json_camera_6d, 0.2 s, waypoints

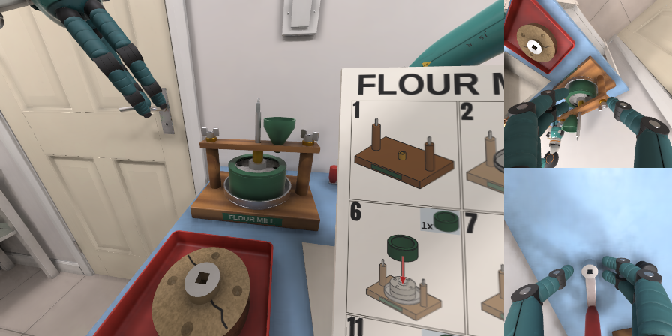R 318 38 457, 2 91 41, -38 39 -84, 41, tips 0 -30 145, 12 28 146, -12 28 146. L -154 -98 241, 35 72 60, -59 -33 74, 55, tips 0 36 146, 12 -36 147, -12 -36 146. Base. Head -14 24. Camera 1065, 0 -91 -41
{"right": {"position": [0.318, 0.038, 0.457], "rotation": [0.924, 0.138, -0.358, -0.383, 0.388, -0.839], "gripper": 0.041, "thumb": [0.000, -0.030, 0.145], "index": [0.012, 0.028, 0.146], "middle": [-0.012, 0.028, 0.146]}, "left": {"position": [-0.154, -0.098, 0.241], "rotation": [-0.731, 0.607, -0.310, -0.588, -0.331, 0.738], "gripper": 0.055, "thumb": [0.000, 0.036, 0.146], "index": [0.012, -0.036, 0.147], "middle": [-0.012, -0.036, 0.146]}, "base": [0.000, 0.000, 0.000], "head": [-0.250, 0.420]}

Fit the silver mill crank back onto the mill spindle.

{"right": {"position": [0.318, 0.043, 0.459], "rotation": [0.924, 0.138, -0.358, -0.383, 0.388, -0.838], "gripper": 0.033, "thumb": [0.000, -0.026, 0.145], "index": [0.012, 0.024, 0.146], "middle": [-0.012, 0.024, 0.146]}, "left": {"position": [-0.154, -0.098, 0.241], "rotation": [-0.731, 0.608, -0.310, -0.588, -0.331, 0.738], "gripper": 0.055, "thumb": [0.000, 0.037, 0.146], "index": [0.012, -0.036, 0.147], "middle": [-0.012, -0.036, 0.146]}, "base": [0.000, 0.000, 0.000], "head": [-0.250, 0.420]}
